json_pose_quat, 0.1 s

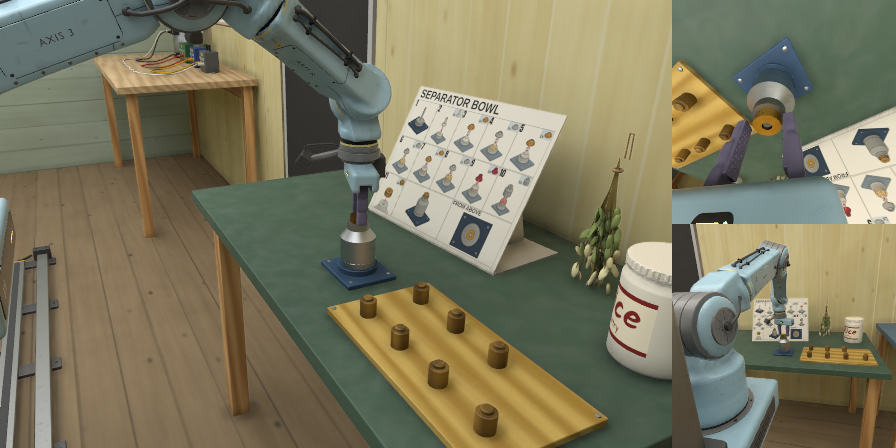R 717 20 103, 0 0 -100, 33 94 0, 38. Base. Camera 287 -787 449, 40 83 -38, 90 -43 0
{"arm": {"position": [0.717, 0.020, 0.103], "rotation": [0.000, -0.168, -0.986, 0.002], "gripper": 0.038}, "base": [0.000, 0.000, 0.000]}

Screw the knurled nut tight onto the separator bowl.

{"arm": {"position": [0.708, 0.021, 0.102], "rotation": [0.000, 0.058, -0.998, 0.001]}}
